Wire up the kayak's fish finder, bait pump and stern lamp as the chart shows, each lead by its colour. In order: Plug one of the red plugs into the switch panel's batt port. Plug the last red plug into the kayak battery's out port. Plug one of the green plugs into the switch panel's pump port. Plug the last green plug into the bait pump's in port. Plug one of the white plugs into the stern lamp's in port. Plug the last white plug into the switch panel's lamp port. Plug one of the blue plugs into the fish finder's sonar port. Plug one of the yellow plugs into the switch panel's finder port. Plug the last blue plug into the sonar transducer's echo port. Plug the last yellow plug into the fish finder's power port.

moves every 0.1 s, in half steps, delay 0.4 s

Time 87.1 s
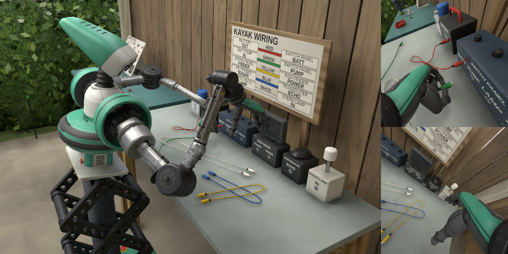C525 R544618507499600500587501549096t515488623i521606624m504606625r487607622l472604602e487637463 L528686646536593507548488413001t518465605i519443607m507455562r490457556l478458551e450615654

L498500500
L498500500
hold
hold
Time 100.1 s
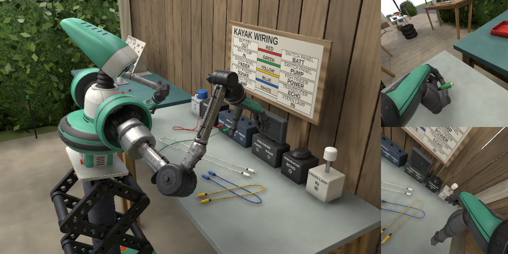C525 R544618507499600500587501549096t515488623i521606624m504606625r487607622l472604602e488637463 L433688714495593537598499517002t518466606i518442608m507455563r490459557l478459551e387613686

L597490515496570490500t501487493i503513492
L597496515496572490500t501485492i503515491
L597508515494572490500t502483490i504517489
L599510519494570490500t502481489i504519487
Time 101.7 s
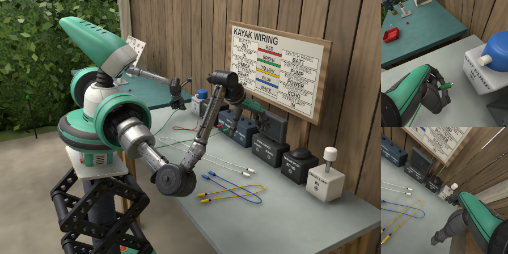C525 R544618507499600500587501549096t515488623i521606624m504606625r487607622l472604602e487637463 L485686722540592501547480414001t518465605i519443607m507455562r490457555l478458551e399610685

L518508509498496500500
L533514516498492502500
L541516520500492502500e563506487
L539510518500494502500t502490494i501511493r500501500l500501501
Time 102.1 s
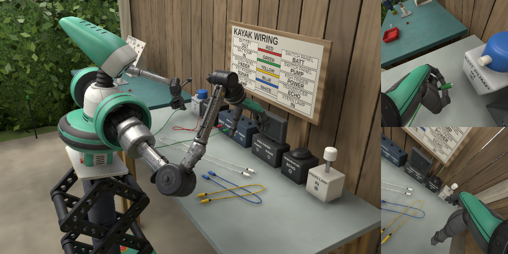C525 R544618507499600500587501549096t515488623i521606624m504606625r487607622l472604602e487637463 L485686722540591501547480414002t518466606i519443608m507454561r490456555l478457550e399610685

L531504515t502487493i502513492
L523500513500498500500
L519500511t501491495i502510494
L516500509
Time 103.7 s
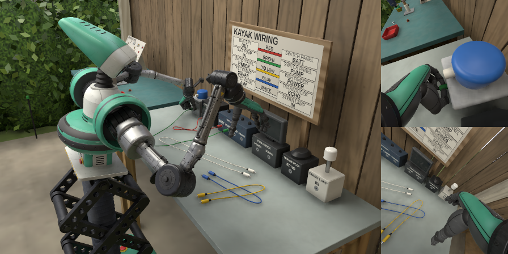C525 R543618507499600500587501549096t515488623i521606624m504606625r487607622l472604602e487637463 L500690730538593504558480421001t515465605i519443607m507454562r490457556l478458551e421615679

L502500502500508498500
L498500498500508498500
L496500496500508500500
hold
hold
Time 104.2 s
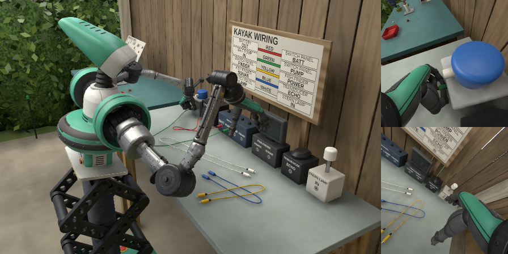C525 R544618507499600500587501549096t515488623i521606624m504606625r487607622l472604602e487637463 L500689730538592505558480421001t514464604i519442607m507454562r490457556l478458551e421615679

hold
Lt502489494i502511494
Lt499500500i500501500
L500500500t500501500i500499500
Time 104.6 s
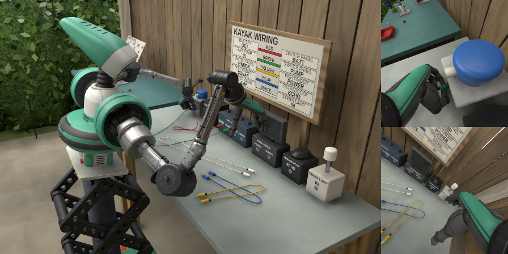C525 R544618507499600500587501548096t515488623i521606624m504606625r487607622l472604602e487637463 L500689730539592503553480418001t516465605i519443607m507454562r490457556l478458551e418614680

Lt500502500
Lt500502499i500499499
Lt500503500i500498500
Lt500507501i499493500m500501504r500501504l501502502
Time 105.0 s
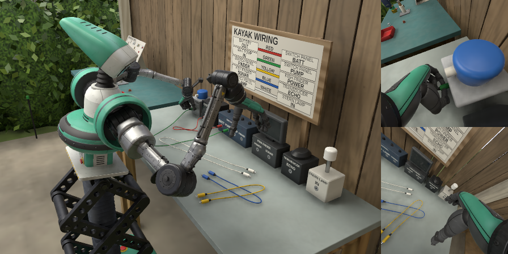C525 R544618507499600500587501549096t515488623i521606624m504606625r487607622l472604602e487637463 L500689730539592503553480418003t516465606i518441608m507454562r490457556l478458551e418614680

Lm500501506l501503503
Lt501503501m500500506r500503504l501501505
Lm500500506r500501505l500500504
Lt501499500m500501505r500501505l500500503
Li500500501m500501504r500500504
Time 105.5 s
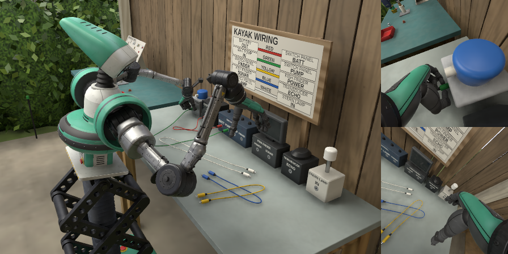C525 R544618507499600500587501549096t515488623i521606624m504606625r487607622l472604602e487637463 L500690730539592502553480418007t516469605i518439607m507454562r490457556l478459551e418614680

L500492500m500501503l500500502
L498482500
L490468494r500500501l501500502
L475454487
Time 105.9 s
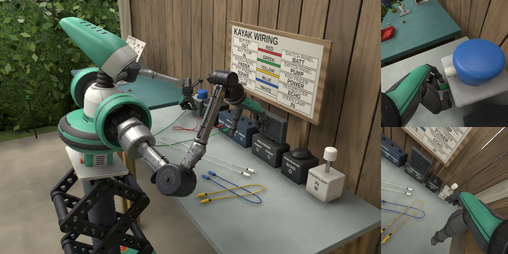C525 R544618507499600500587501549096t515488623i521606624m504606625r487607622l472604602e487637463 L500690730539592503553480418014t517473606i517433607m507456571r490460563l478461557e418614680

L459454474500502500500
L442468459502504500500
L439480439502508500500
L450478420504514502500
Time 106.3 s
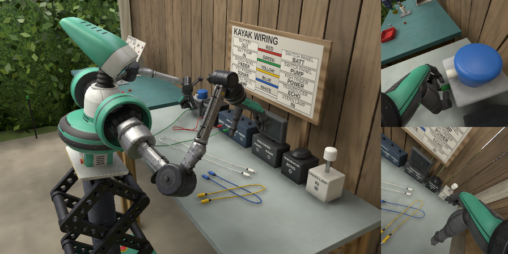C525 R544618507499600500587501549096t515488623i521606624m504606625r487607622l472604602e487637463 L499686730539592503553480418013t517473606i517433608m507457574r490460566l478461559e417613681

L459470404506518502500e440480507
L463464392508522502500
L465464390508524502500
L467468399508524502500
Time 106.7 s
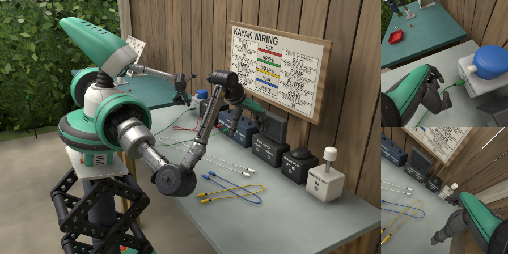C525 R544618507499600500587501549096t515488623i521606624m504606625r487607622l472604602e487637463 L490680723539592503552481417013t517473606i517433608m507457574r490460566l479461560e402608685

L476476423506518502500
L486486453504510502500
L495492478
L498498492500502500500
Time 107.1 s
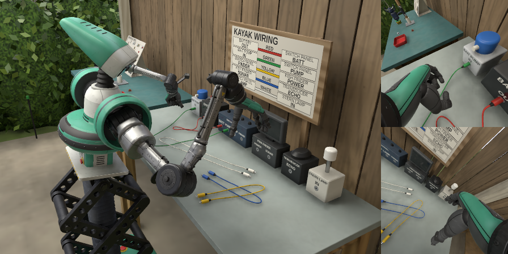C525 R544618507499600500587501549096t515488623i521606624m504606625r487607622l472604602e487637463 L481673701539592503539487409013t517473606i517433608m507457574r490460566l479461560e391605686

hold
hold
hold
hold
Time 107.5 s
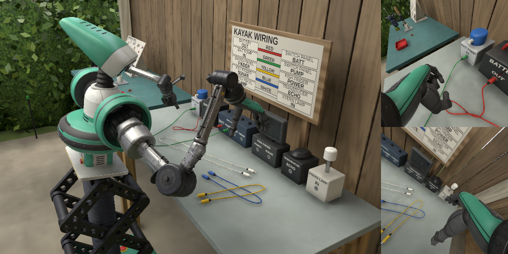C525 R544618507499600500587501549096t515488623i521606624m504606625r487607622l472604602e487637463 L478669690538592503531490405013t517473606i517433608m507457574r490460566l479461560e387605686

R502498502500498498500
R506496508498496496500
R511494513496496492500
R515492519493494488500
R519488525493490482500
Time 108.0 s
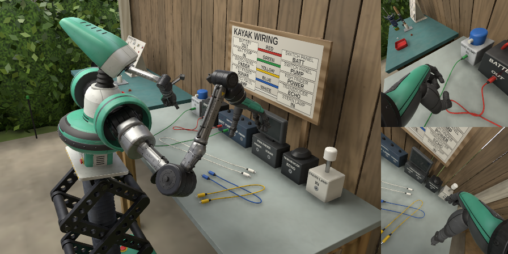C525 R544618507499600500587501549096t515488623i521606624m504606625r487607622l472604602e487637463 L478669690539592503530490405013t517473606i517433608m507457574r490460566l479461560e387605686

R523486529491486480500
R526486535489486477500e506484500
R528486539487484473500e506482502
R530484543485480471500e506480500
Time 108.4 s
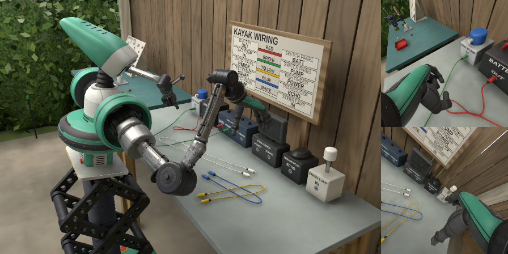C525 R546618509503600498586499551096t515488623i521606624m504606625r487607622l472604602e488635462 L478669690539592503530490405013t517473606i517433608m507457574r490460566l479461560e387605686

R532482544482478467500 L500498500
R534484548480476465500
R534482550478474463500
R533484552476472461500e496470490
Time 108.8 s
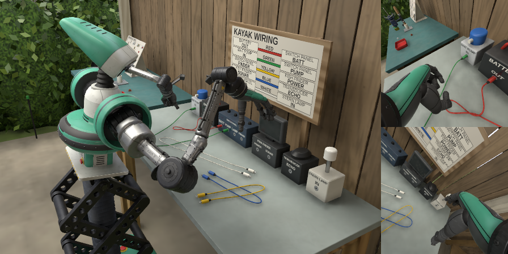C525 R552615516520597490579490560096t515488623i521606624m504606625r487607622l472604602e488631462 L478669690539592503530490405013t517473606i517433608m507457574r490460566l479461560e387605686

R531486553474470457500e491470488
R529490553472468457500e492468490
R527494551470466455500e487464489
R522498547470466455500e483466485
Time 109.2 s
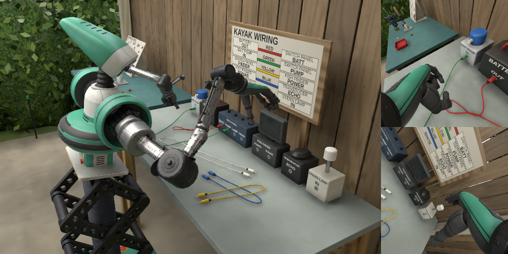C525 R560611525544588482564482574096t515488623i521606624m504606625r487607622l472604602e489625460 L478669690539592503530490405013t517473606i517433608m507457574r490460566l479461560e387605686

R518506541470464455500e475464481
R516508535472464455500e473462479
R513510529474464455500e469464479
R511508525476466453500e471472481
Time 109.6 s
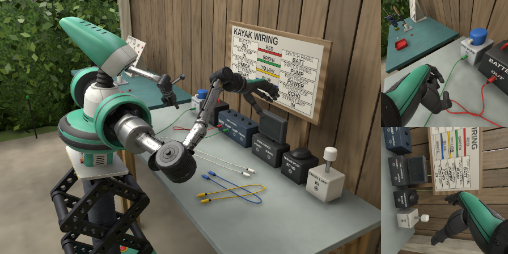C525 R567608535572567480541483590096t515488623i521606624m504606625r487607622l472604602e487618459 L478669690539592503530490405013t517473606i517433608m507457574r490460566l479461560e387604686

R509502522482466451500e471480483
R505500520487464449500e473492483
R499506522492460450500e479504487
R489510529492454452500
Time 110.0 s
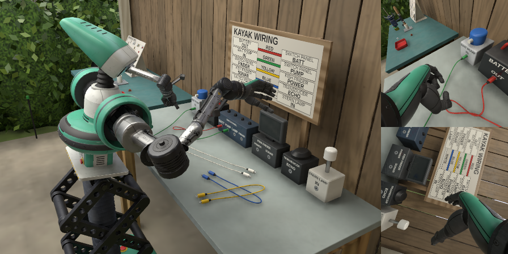C525 R571609543592538489514494599096t515488623i521606624m504606625r487607622l472604602e482612455 L478669690539592503530490405013t517473606i517433608m507457574r490460566l479461560e387605686

R474528535486450459500
R456542540480444463500e500514498
R442554543472440463500e504514500
R430562541462440462500e506512500
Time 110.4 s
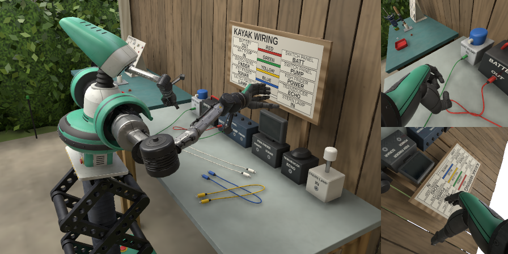C525 R572608548599508508492502600096t515488623i521606624m504606625r487607622l472604602e477610452 L478669690539592503530490405013t517473606i517433608m507457574r490460566l479461560e387605686

R426560538454440456500e510510504
R427554532450442450500e516510507
R433550525445444445500e520508509
R443544517443448439500e519504511
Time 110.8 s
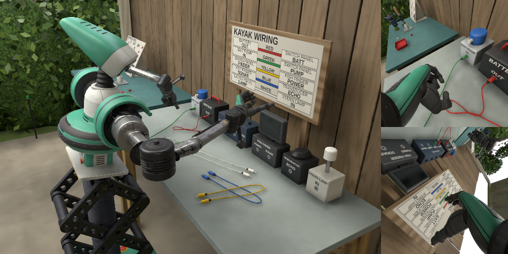C525 R563614558585481549455523587096t515488623i521606624m504606625r487607622l472604602e476613451 L478669690539592503530490405013t517473606i517433608m507457574r490460566l479461560e387605686

R454542508443450437500e521502513
R468546498441454439500
R481548487441458443500
R491552476439464449500
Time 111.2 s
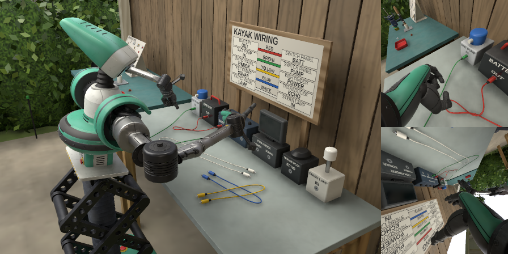C525 R549625564555479581442559555096t515488623i521606624m504606625r487607622l472604602e478614452 L478669690539592503530490405013t517473606i517433608m507457574r490460566l479461560e387605686

R500554468438472455500
R508552458436478459500e519496513
R516548449436484465500e519496513
R521540443436490469500e519496511
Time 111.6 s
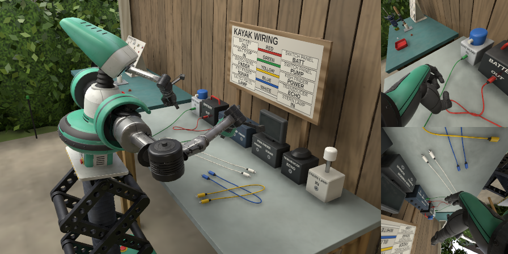C525 R538637565515504599470595500096t515488623i521606624m504606625r487607622l472604602e482615455 L478669690539592503530490405013t517473606i517433608m507457574r490460566l479461560e387605686

R525534439441496471500e519500511
R529522439445502473500e514498509
R529512441447506475500
R527500443451506474500
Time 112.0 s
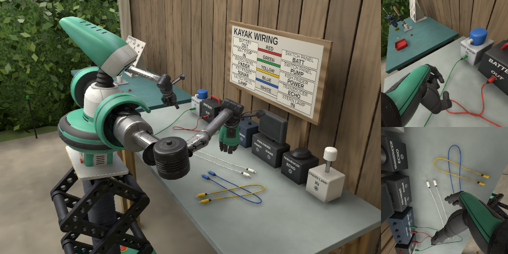C525 R539648558504539592498592461096t515488623i521606624m504606625r487607622l472604602e485614457 L478669690539592503530490405013t517473606i517433608m507457574r490460566l479461560e387604685

R525492447457508476500
R524486453463508478500
R522482459469508479500
R518482463473508481500
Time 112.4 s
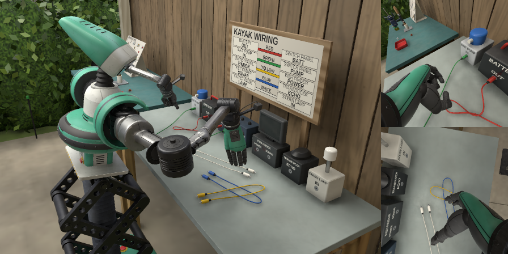C525 R546656542515574566517564425096t515488623i521606624m504606625r487607622l472604602e488614459 L478669690539592503530490405013t517473606i517433608m507457574r490460566l479461560e387604685

R515480469477508483500
R511482475481508485500e506494502
R509486482485506489500
R507490488490504492500
